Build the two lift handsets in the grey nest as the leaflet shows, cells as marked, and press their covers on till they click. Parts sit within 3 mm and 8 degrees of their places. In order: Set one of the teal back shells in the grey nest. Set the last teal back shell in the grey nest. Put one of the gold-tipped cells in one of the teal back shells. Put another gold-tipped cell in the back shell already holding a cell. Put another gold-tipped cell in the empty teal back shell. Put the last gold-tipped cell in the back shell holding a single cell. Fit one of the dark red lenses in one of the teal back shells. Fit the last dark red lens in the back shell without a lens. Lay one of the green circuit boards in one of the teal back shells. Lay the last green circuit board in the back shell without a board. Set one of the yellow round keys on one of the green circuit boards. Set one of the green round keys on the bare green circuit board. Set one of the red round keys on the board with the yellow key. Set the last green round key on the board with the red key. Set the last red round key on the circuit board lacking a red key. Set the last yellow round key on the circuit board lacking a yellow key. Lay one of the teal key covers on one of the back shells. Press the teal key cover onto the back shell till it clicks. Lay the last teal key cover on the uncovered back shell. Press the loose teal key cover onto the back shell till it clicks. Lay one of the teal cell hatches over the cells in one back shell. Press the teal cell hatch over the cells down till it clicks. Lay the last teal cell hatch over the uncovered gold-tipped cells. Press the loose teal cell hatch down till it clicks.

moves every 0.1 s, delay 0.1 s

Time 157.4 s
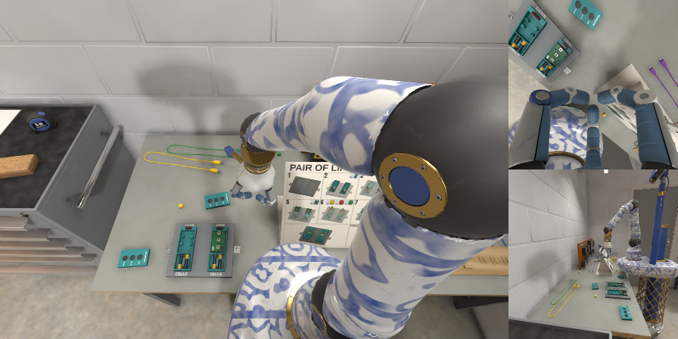C555 R504642332496600504595503532014t500485633i513508633m487507633e533530273

R530457515500487498500
R534460513500486499500
R542473511500482499500
R550487509500478498500
R554496507500476498500
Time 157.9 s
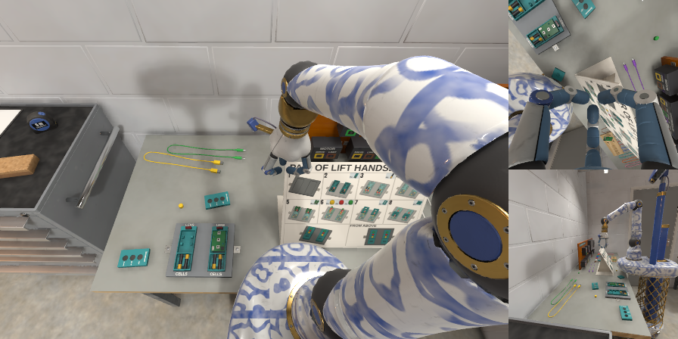C555 R523623338496600504582501558014t500485633i513508633m487507633e539529263

R555499505500476498500
R555500500500475498500
R555501496500474498500
R555501491500474498500
R554500487500474498500
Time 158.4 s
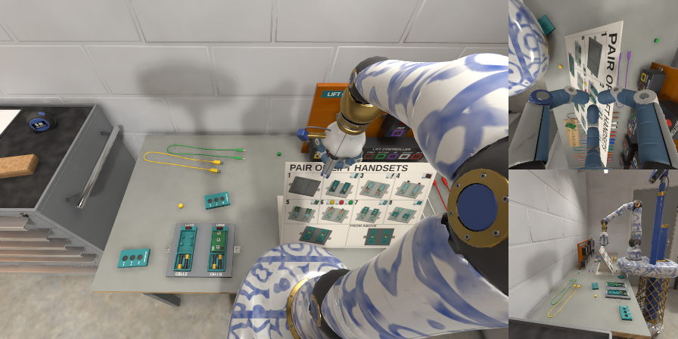C555 R552623338497600503548499588014t500485633i513508633m487507633e541529262

R553500484500473498500
R553500484500473498500
R553501483500474498500
R553501483499474498500
R553501483499474498500
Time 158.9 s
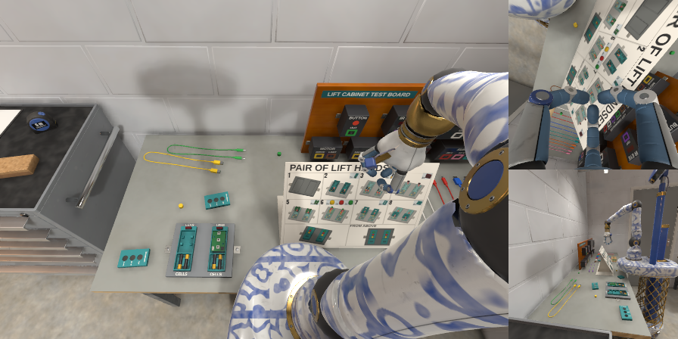C555 R580623329497600502501498600014t500485633i513508633m487507633e543529262

R553502483500475498500
R552508483500476498500
R550514484499477498500
R547523485499480498500
R544531486500482499500
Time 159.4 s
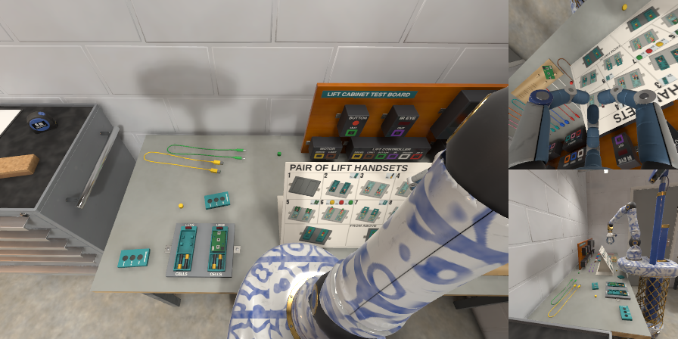C555 R607627319498600501458498591014t500485633i513508633m487507633e547531274

R539538487500484499500
R535543489500486499500
R533545489500488499500
R532546489500489499500
R531546490500490498500
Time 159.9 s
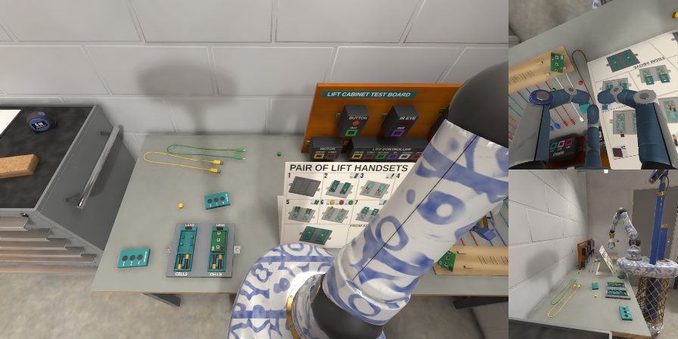C555 R626648313498600500435499576014t500485633i513508633m487507633e561538292

R531546490500490498500
R531545490500490499500e539528515
R532545490501491499500e539531511
R531545490501492499500
R530544490500493499500
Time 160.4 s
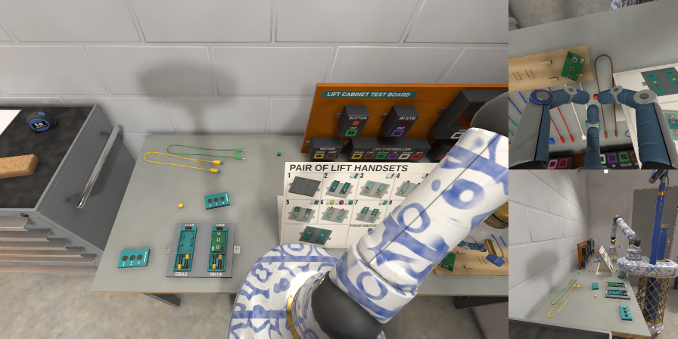C555 R643672307499600500423499563014t500485633i513508633m487507633e582552301

R526538492500494499500
R520533494501495499500
R512524496
R506515498
R501507500500500499500
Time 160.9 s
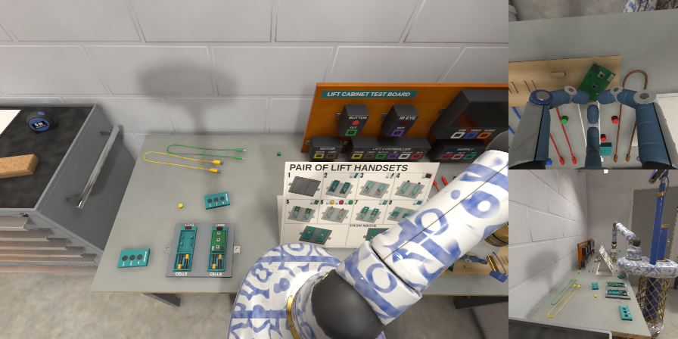C555 R653688303499600500417499556014t500485633i513508633m487507633e597567301

hold
hold
hold
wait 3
R499501498
R498504495
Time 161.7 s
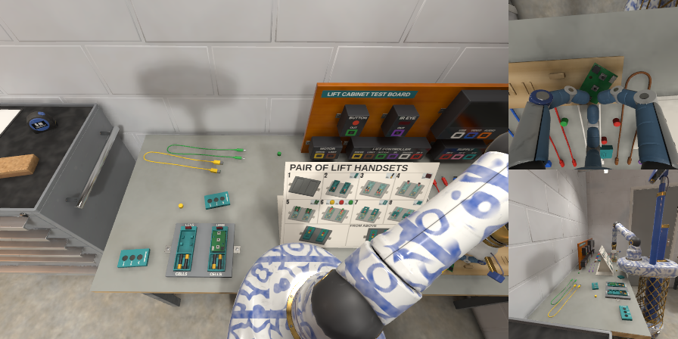C555 R654689303500600500417500556014t500485633i513508633m487507633e598568301

R497508494
R497511495
R498510498
R500507500
R501504500
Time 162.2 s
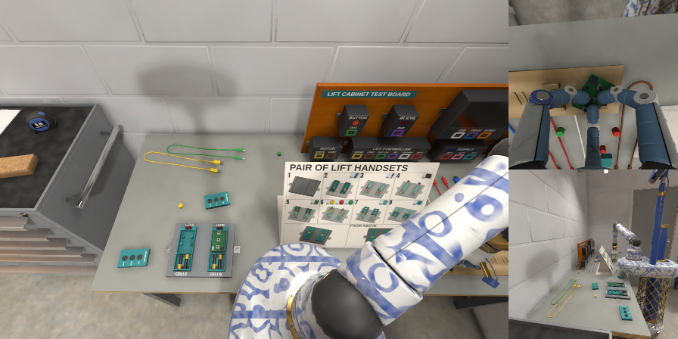C555 R652694301500600500417500556014t500485633i513508633m487507633e600569300

hold
Ri501500500
Rt500505500i497497501m504498500
hold
Rt500505500i497498501m504497500
Rt500500499i500499500m500499500
Rt500502498i497498497m503498497
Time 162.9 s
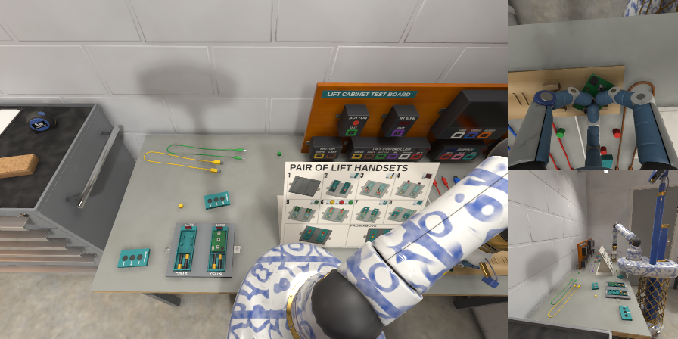C555 R653694301500600500417500556007t500489632i510506632m490506632e600570300

Rt500503497i495497496m505497496
R500500500t500503498i496498497m504498497
R500498500
R500495500
R500492500t500503498i495497497m505497497
R498487500t500504498i494497496m506497496
R495481502
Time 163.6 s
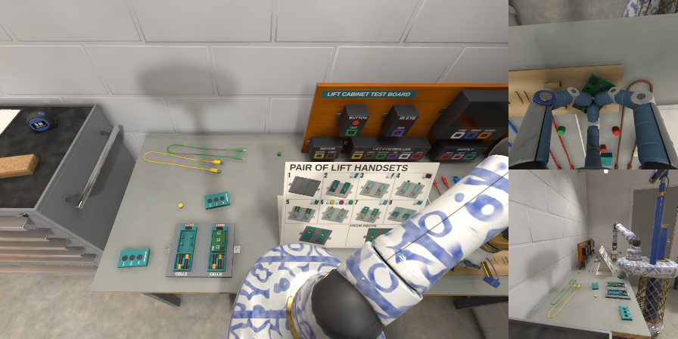C555 R653692301500600500417500556007t500489632i510506632m490506632e599569300

R490475504500499500500t500505497i493496495m507496495e483482503
R485471506
R481469507500499500500
R478470507
R477471508499498501500
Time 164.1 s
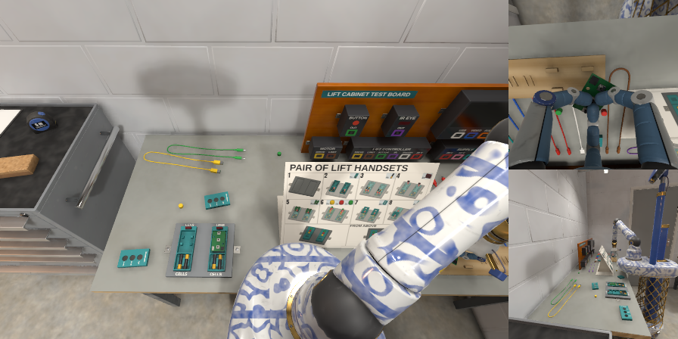C555 R647679303501600501417500555007t500489632i510506632m490506632e590558300

R478471509
R478471508
R477471508500499501500
R478471508500498500500
R478471508i492495495m508496495
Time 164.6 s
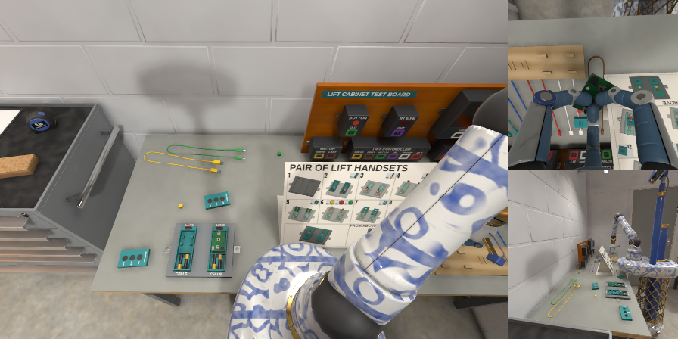C555 R634664308500600500416500554007t500489632i510506632m490506632e575546297

R478471508499498501500
R478471509499498501500
R478471509500498500500
R478471508500498500500
R477471508
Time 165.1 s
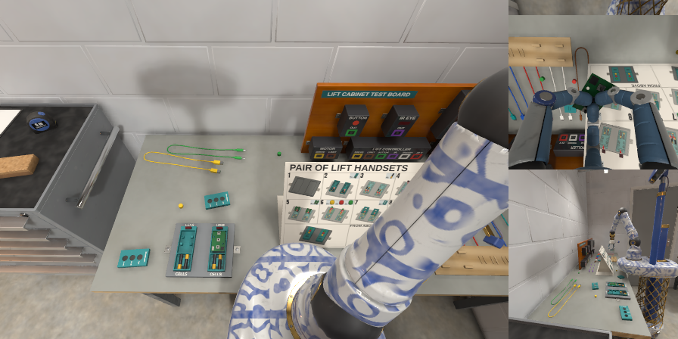C555 R623648312501600500414501551006t500489632i510506633m490506633e561537289

R478471509500498501500
R477472509500498501500
R477473509500498500500
R475474510500498500500
R472477510499497501500
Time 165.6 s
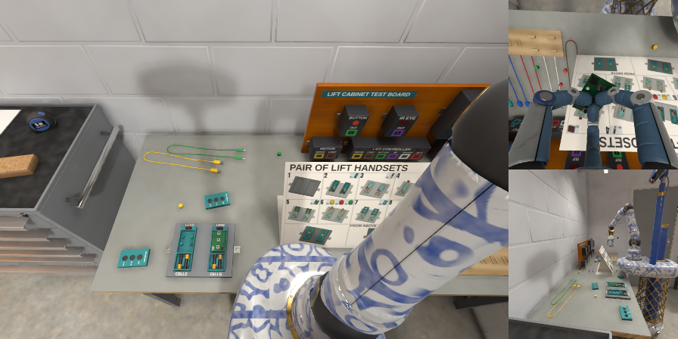C555 R610633317501600500412501548006t500489632i510506633m490506633e550532277

R470481511499497501500
R468484512500497501500
R467488512500497500500
R466492512500497500500
R465496513500497501500
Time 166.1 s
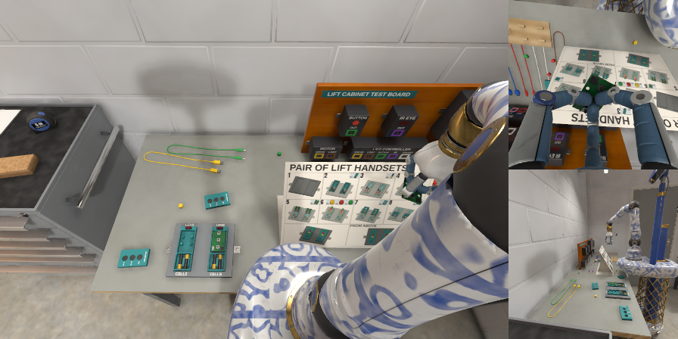C555 R594623323501600500410501543006t500489632i510506633m490506633e544530266

R465498513500496501500
R465499513500496501500
R465500513500497501500
R465500513500497500500
R465500513500496500500
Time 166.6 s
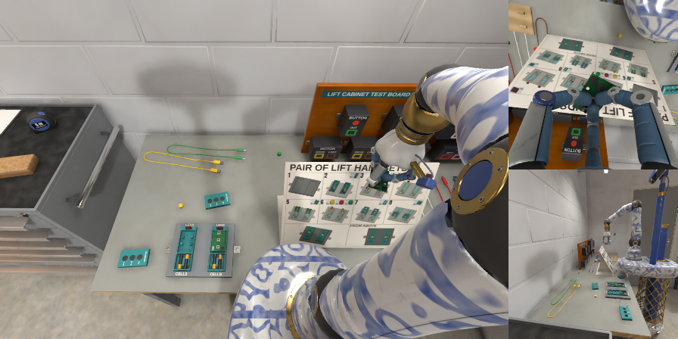C555 R575622330501600499407501538006t500489632i510506633m490506633e542529263

R465500512500496501500
R464500512500496501500
R464500511501496501500
R464500509501496501500
R463500506500497501500
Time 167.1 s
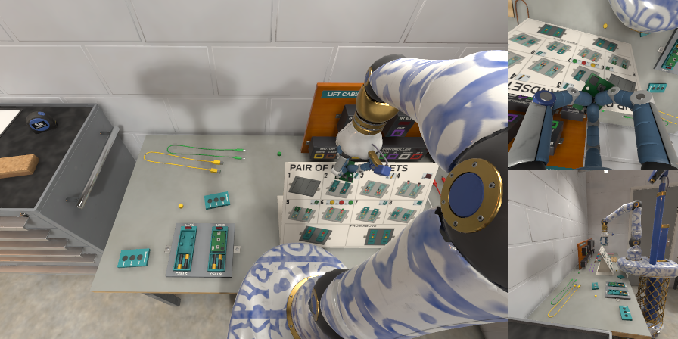C555 R556622337501600499405501531006t500489632i510506633m490506633e541529263

R462499503500497500500i492495494m509497494
R463499501500496500500
R463500498500496501500
R463500496500496501500
R464500493500496501500
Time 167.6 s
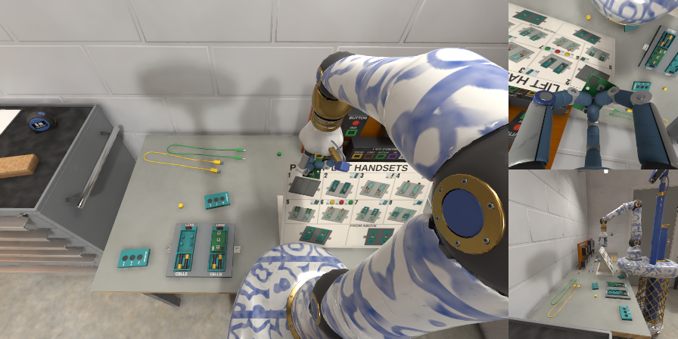C555 R536622338501600499403501525006t500489632i510506633m490506633e539529263

R464500491500497501500
R464500491500497500500
R464500491500496500500
R464501491500496501500
R464504491500497501500
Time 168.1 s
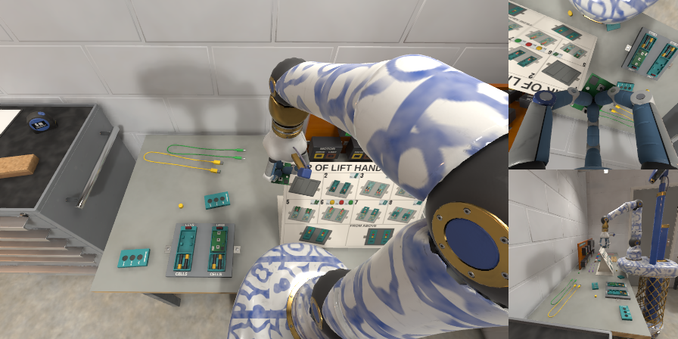C555 R517622334502600500402502518006t500489632i510506633m490506633e538529262

R465508491500497501500
R466512491500497501500
R468515492499497501500
R469519492499497501500
R471523493500497501500
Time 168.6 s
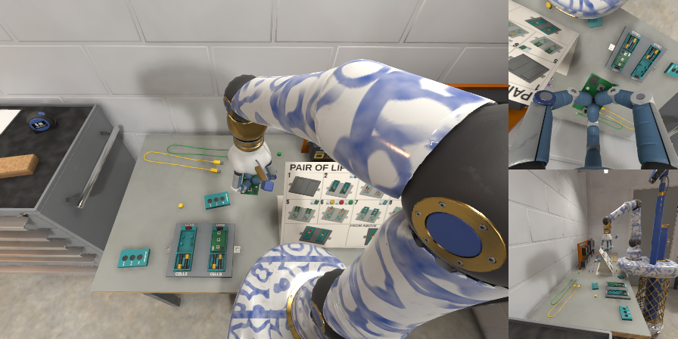C555 R498627330501600500401501513006t500489632i510506633m490506633e535530267

R474525493
R476527494500498500500
R477528494
R477528494500498501500
R477528493
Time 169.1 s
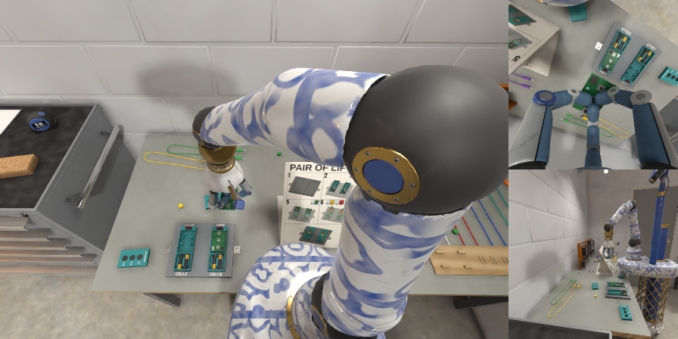C555 R484641327502600499400502509006t500489632i510506633m490506633e528532278

R477528494500498501500
R477528494
R477528494500498501500i491495493e476511517
R482522495e480509511
R491510498e490505505
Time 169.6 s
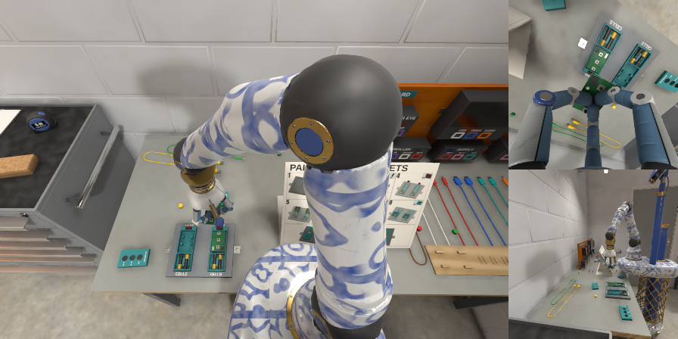C555 R472657323501600499400501505006t500489632i510506633m490506633e518537290

Re499501501
R501499500
hold
R495506498
R486518496500499500500
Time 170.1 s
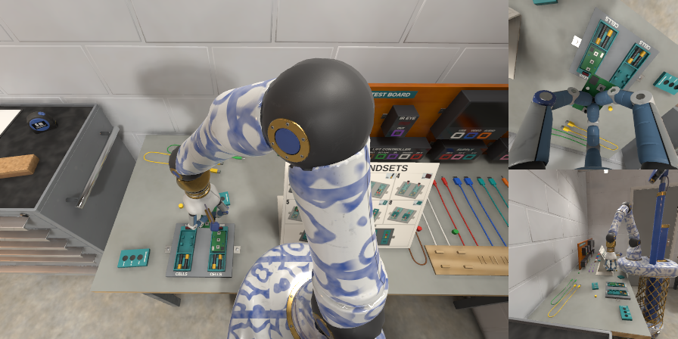C555 R469660323501600499400501505006t500489632i510506633m490506633e515538291

R478526495
R476528495500499500500
R477528494500499500500
R477528493
R477528494500499501500
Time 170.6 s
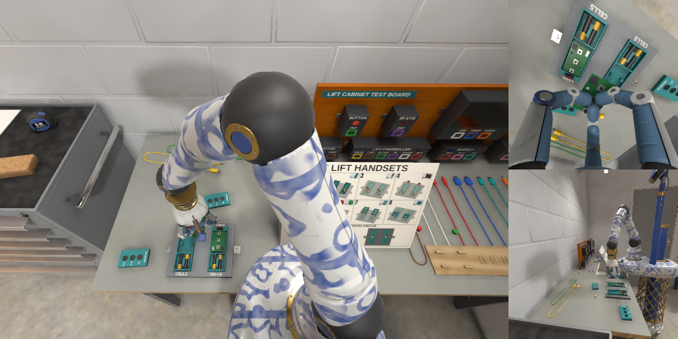C555 R459672321501600499400501503006t500489632i510506633m490506633e503546298

R479528494500498501500
R482525495
R485520496
R490515497
R495511498
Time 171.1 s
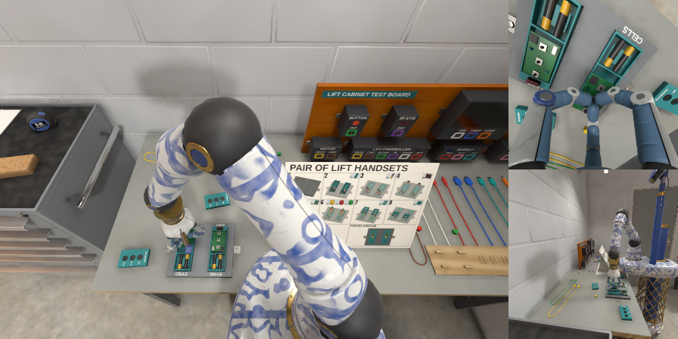C555 R448686318501600499400501501006t500489632i510506633m490506633e491557302

R498506500
hold
hold
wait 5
R501501500
R501502500499500499500
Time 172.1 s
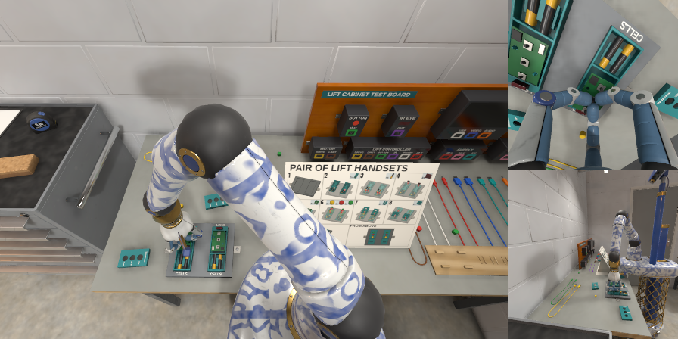C555 R447689318501600499400501501006t500489632i510506633m490506633e489559302

R501503500
R500504500
R500505500
R500504500
R500503500
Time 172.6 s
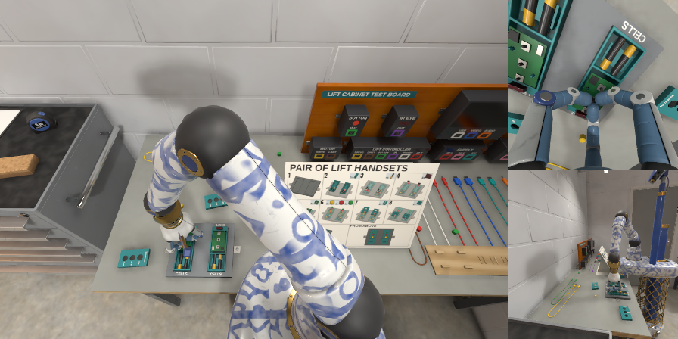C555 R447691318502600498400502501006t500489632i510506633m490506633e488561303

R500502500
R500502500
R500502500
R500502499499501500500
hold
